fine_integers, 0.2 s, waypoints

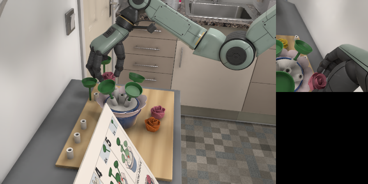R 721 79 151, 1 0 -100, 64 77 1, 42, tips 20 22 149, 31 84 150, 8 83 150, -13 50 72. Camera 359 838 603, 27 -81 -52, -94 -34 5
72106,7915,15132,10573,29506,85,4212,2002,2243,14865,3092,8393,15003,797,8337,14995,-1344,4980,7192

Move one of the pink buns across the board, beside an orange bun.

68878,5935,15020,12521,28815,17,2729,2033,2814,14795,3073,8270,14929,786,7977,14903,-1340,4938,7223
